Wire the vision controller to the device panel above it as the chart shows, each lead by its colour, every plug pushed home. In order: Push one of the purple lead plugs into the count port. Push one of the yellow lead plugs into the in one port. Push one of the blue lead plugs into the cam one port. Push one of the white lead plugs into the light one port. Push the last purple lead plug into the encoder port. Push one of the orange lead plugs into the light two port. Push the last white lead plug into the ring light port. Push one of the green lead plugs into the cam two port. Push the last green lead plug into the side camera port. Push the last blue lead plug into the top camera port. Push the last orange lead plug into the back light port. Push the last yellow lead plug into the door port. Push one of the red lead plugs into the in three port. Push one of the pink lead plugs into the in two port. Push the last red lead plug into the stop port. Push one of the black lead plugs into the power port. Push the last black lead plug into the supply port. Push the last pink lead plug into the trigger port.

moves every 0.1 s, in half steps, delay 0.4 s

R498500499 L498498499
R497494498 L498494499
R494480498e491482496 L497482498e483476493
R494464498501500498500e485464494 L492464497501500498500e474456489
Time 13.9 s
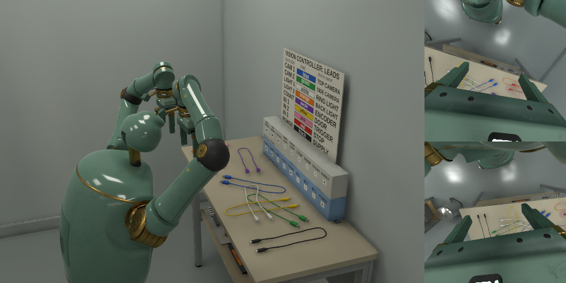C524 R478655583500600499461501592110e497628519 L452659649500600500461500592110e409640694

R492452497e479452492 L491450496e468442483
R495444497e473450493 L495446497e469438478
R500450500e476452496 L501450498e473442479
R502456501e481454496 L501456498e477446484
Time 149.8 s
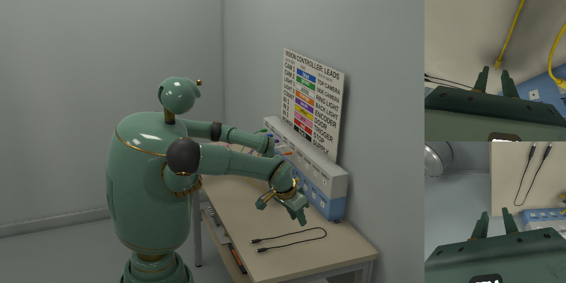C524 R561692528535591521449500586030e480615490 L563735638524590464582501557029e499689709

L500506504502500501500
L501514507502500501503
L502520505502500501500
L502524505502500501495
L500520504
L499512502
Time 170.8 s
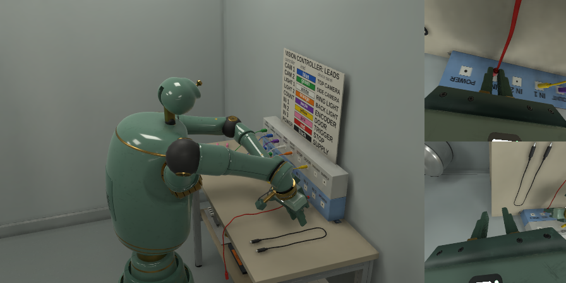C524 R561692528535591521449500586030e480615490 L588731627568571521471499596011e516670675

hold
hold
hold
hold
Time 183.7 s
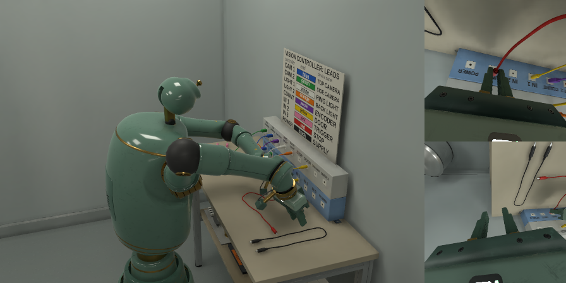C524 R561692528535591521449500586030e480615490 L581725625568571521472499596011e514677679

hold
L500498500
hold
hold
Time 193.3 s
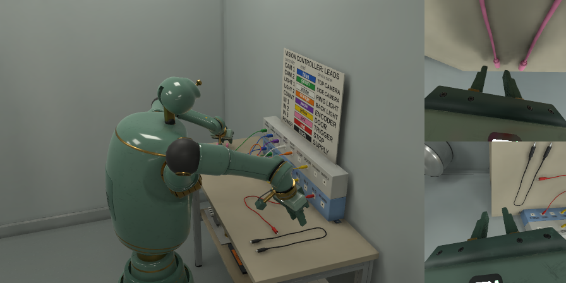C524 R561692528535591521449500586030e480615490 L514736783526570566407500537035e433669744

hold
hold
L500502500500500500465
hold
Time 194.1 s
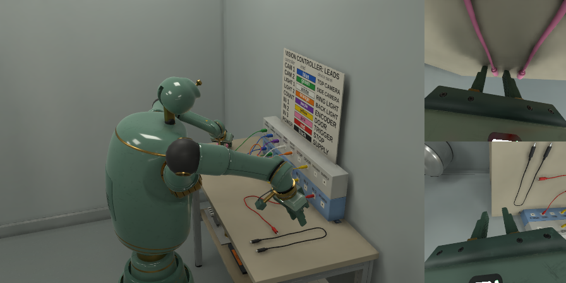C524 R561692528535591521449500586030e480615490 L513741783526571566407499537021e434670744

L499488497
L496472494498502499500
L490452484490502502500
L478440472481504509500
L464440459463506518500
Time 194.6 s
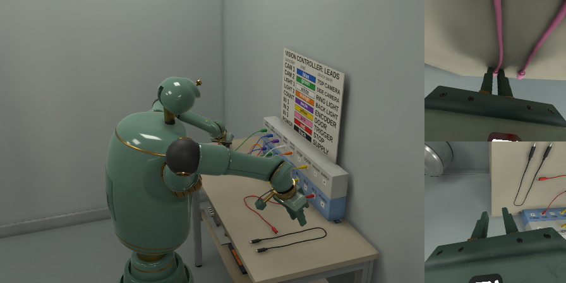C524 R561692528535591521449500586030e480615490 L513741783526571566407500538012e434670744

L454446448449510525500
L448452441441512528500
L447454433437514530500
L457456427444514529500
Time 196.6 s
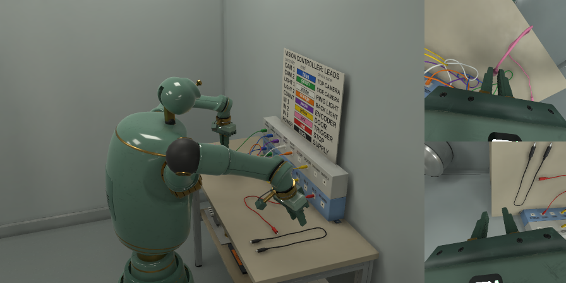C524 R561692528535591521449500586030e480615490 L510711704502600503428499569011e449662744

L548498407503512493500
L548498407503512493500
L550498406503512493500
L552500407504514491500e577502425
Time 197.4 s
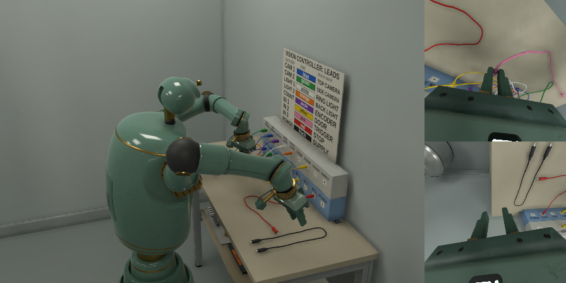C524 R561692528535591521449500586030e480615490 L532711664512599509442499581011e492657723

L576534447520514461500
L583532468519518460500
L590524491516520461500
L592522512512522464500
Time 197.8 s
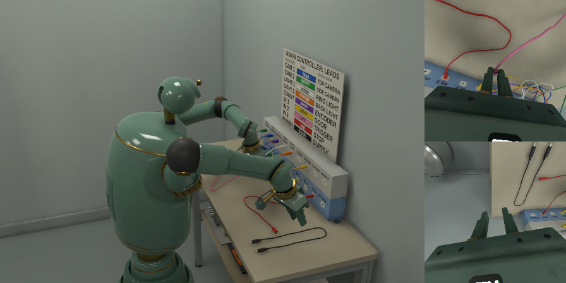C524 R561692528535591521449500586030e480615490 L542713647522597514449499586011e506660705

L588524524510520469500
L576530527506514478500
L562536522504510486500
L541532517
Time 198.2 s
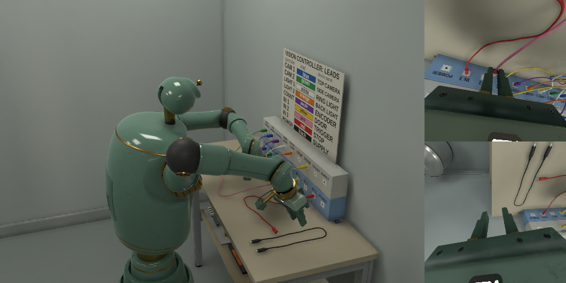C524 R561692528535591521449500586030e480615490 L562721638552582523461499592011e511669694

L524522511
L512510508
hold
hold
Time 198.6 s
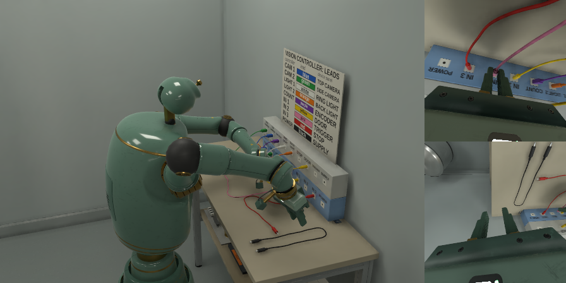C524 R561692528535591521449500586030e480615490 L579727642567572520471500596011e510678695

hold
hold
hold
hold
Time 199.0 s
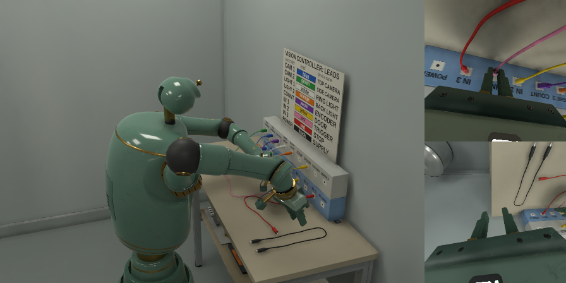C524 R561692528535591521449500586030e480615490 L582730643568571520472500596011e510679694

hold
L500498500501498498500
L504496502502496496500e503494493
L508498502
L510498502
L510500502
L510498502
L509500504
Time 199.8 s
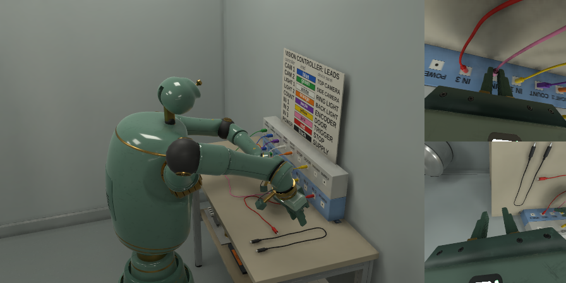C524 R561692528535591521449500586030e480615490 L583730643568570521471499596011e510679694

L511500505
L513500506
L513500506
L515500505
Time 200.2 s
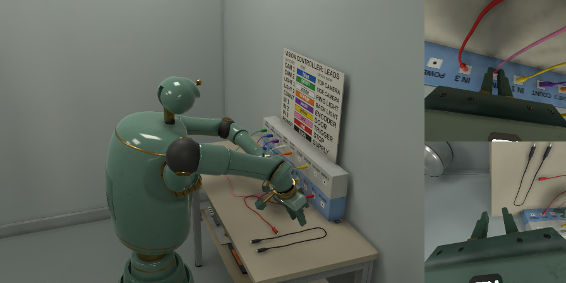C524 R561692528535591521449500586030e480615490 L585730644568570522470499596011e510679693

L519500507
L519500507
L519500507
L502500501
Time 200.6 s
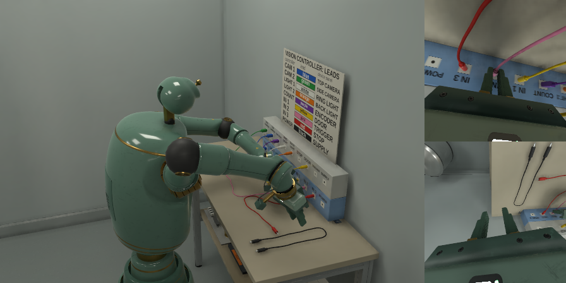C524 R561692528535591521449500586030e480615490 L586730644568570521470499596011e510679692

L502500501501500498500
hold
L502500501
hold
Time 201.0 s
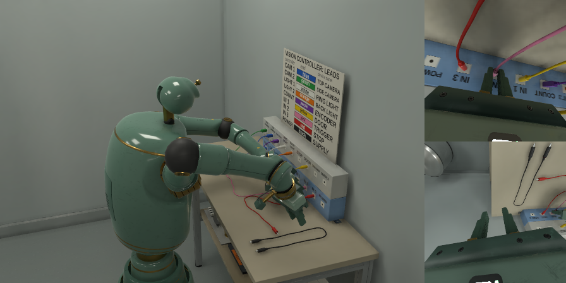C524 R561692528535591521449500586030e480615490 L587730644567571522470499595011e511679692

hold
L504500502
L505500503
L507500503
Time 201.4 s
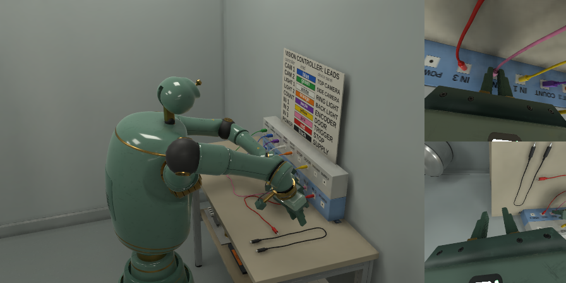C524 R561692528535591521449500586030e480615490 L587730644568570522470499595011e511679692

L509500504
L511500505
hold
hold
L502502501500500500500
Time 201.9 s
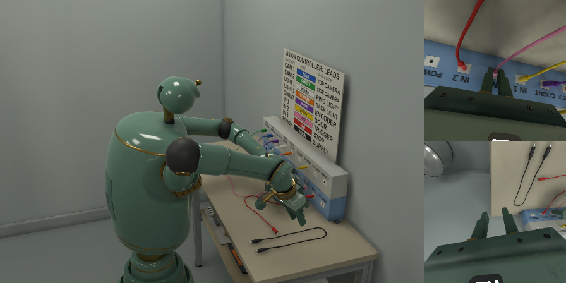C524 R561692528535591521449500586030e480615490 L587730644568570522470499596011e511679692

hold
hold
hold
L500500500
hold
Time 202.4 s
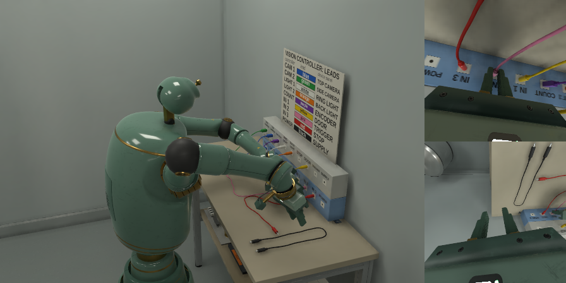C524 R561692528535591521449500586030e480615490 L587730644567571522470499596011e511679692

hold
hold
L500500500500500500515
hold
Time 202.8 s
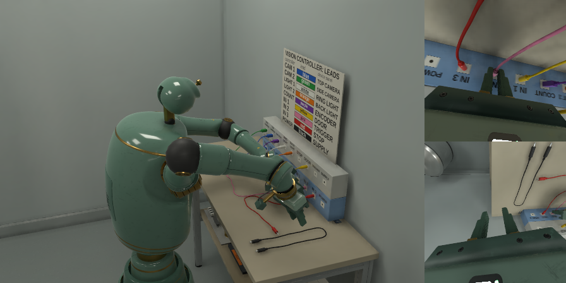C524 R561692528535591521449500586030e480615490 L587730644568570522470499596011e511679692

hold
hold
L498498499
L494490499501500498500
L486482496501502498500
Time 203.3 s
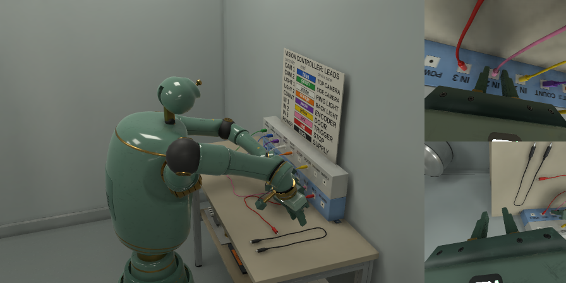C524 R561692528535591521449500586030e480615490 L587730644568570522470499596026e511679692

L469474481499512502500
L454472461497524505500
L451478440498540510500
L452488423500556513500
L454496414501564516500e499486506
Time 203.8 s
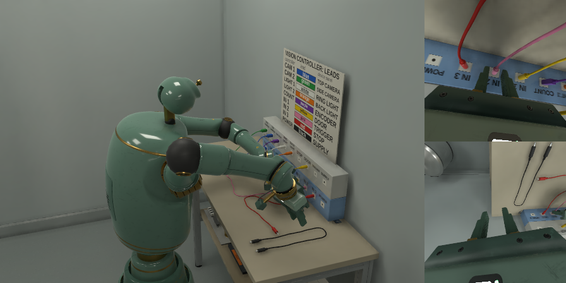C524 R561692528535591521449500586030e480615490 L586728644568570521471499596026e510678693

L455498413501568516504e503486499
L454498410502570514500e507490490
L454500410504570515500
L455502408507570514500
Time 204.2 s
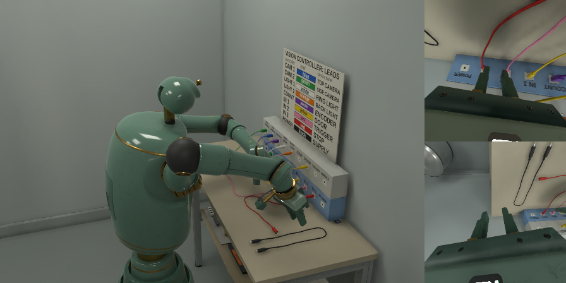C524 R561692528535591521449500586030e480615490 L577724634567574505494499600026e509676697

L453504407509570513500
L454512410510570511500
L457520418510564511503
L464534435509552509500
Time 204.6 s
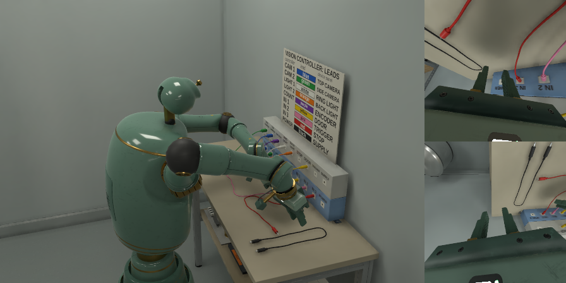C524 R561692528535591521449500586030e480615490 L566724613550582473549499587030e511673694

L475542453507538503495
L485540475504520502500
L494530493500506500500
L498514499
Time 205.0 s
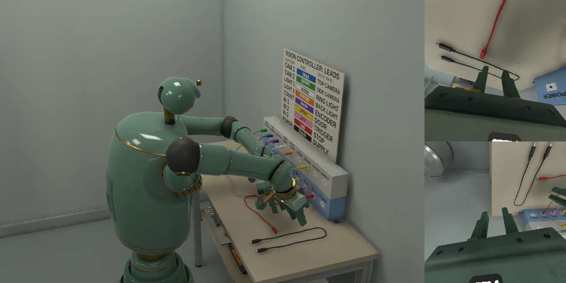C524 R561692528535591521449500586030e480615490 L556727593524588460585500552033e514674682

hold
L500500500
hold
hold
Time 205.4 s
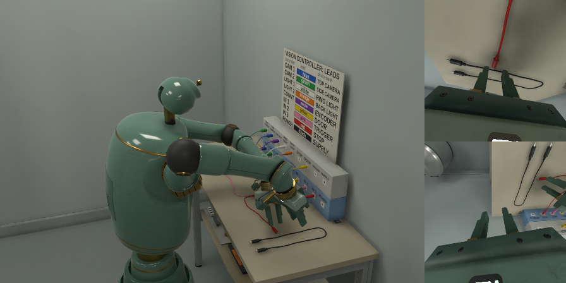C524 R561692528535591521449500586030e480615490 L553735587515590460593500536028e514680675

L497500501500500500503
L496510503502502501500
L496524505503502499496
L496526505503502499500
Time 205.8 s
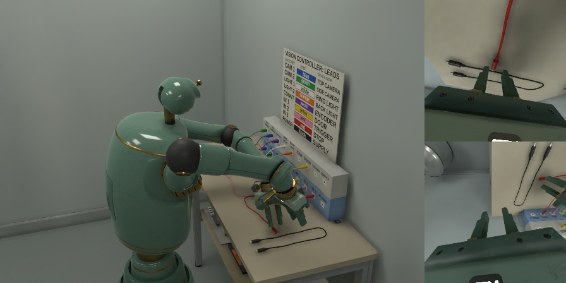C524 R561692528535591521449500586030e480615490 L553736587515590459593500536028e514680675

L496522503
L497512501
hold
L500500500
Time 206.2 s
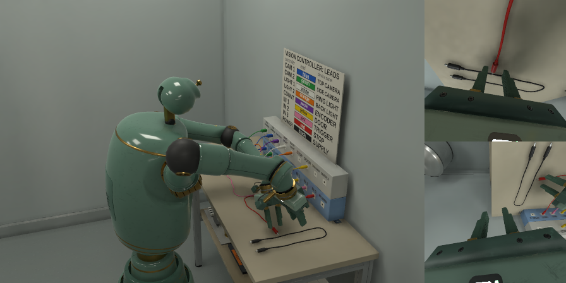C524 R561692528535591521449500586030e480615490 L553738587515591460594500535030e514682675

L500500500500500500473
hold
hold
hold
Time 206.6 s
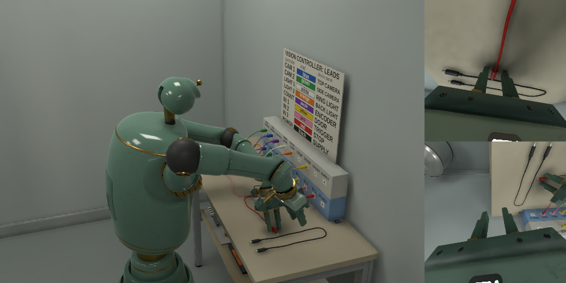C524 R561692528535591521449500586030e480615490 L552742588515591461594500534027e514683675

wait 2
L499488502
L498472508
L498450523500496500500
L499436544500492500500
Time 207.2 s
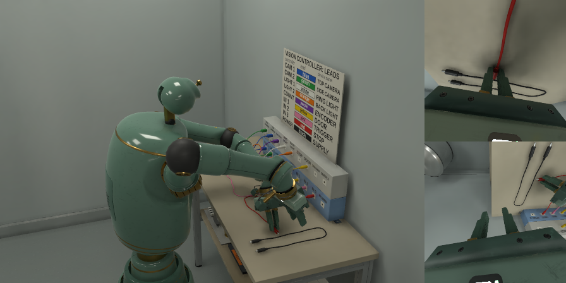C524 R561692528535591521449500586030e480615490 L552741588515591461594500534011e513684675

L502432576499482502500
L501434602499470502500
L490436617500456500500
L479438620502446501500
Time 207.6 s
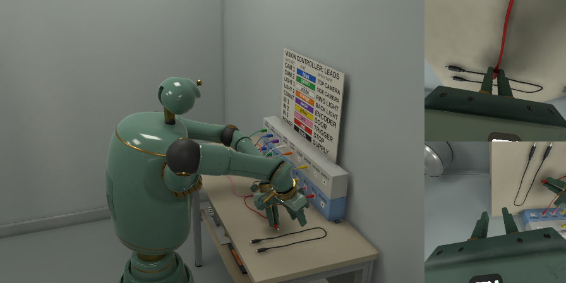C524 R561692528535591521449500586030e480615490 L552736590516591461593499536011e514680678

L475442619501438503500
L482446615501432503500
L505456604501430503500
L532464588501430503500
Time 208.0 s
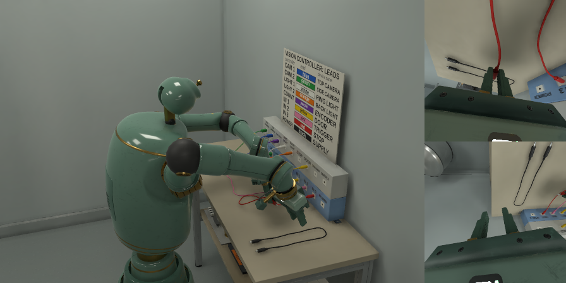C524 R561692528535591521449500586030e480615490 L552721610524590465583499556011e510669697

L555472576502430501500
L567476569502430501500
L571480566500432500500
L571484562501438498500
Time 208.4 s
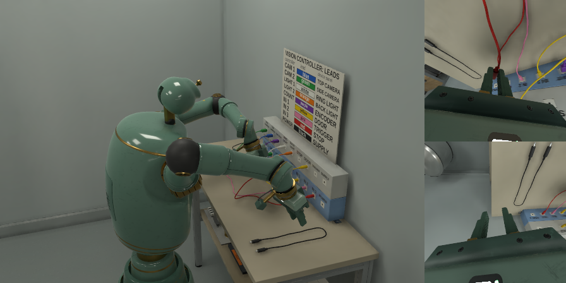C524 R561692528535591521449500586030e480615490 L549710635538590480547500588011e501656713

L567492551501454498500
L560500537501470498500
L546506524501484498500
L527508513
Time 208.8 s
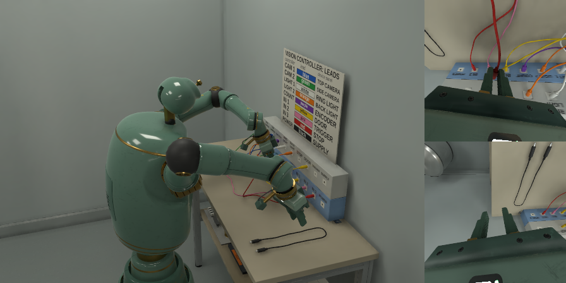C524 R561692528535591521449500586030e480615490 L563705651541591501497500600011e501648711

L513506506
L504502502500500500500
hold
L498498499
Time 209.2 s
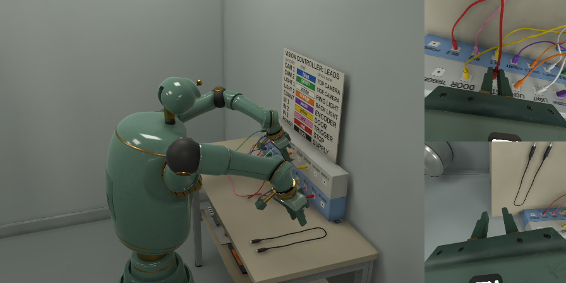C524 R561692528535591521449500586030e480615490 L575704659540591512472500596011e504647705

hold
hold
hold
L500500500
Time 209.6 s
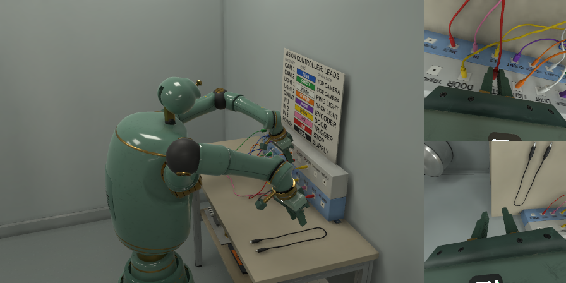C524 R561692528535591521449500586030e480615490 L577706660540591512471500596011e505648705

L502500501
L505498503502502501500
L507498503
L508500502
L510500502
L509498504
L509498504
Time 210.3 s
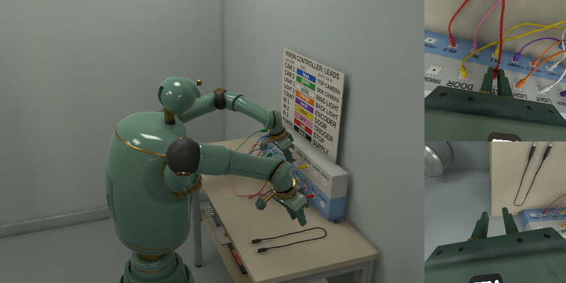C524 R561692528535591521449500586030e480615490 L578706660540591513472499596011e505649704

L510498502
L512498503
L512498503
L512498503
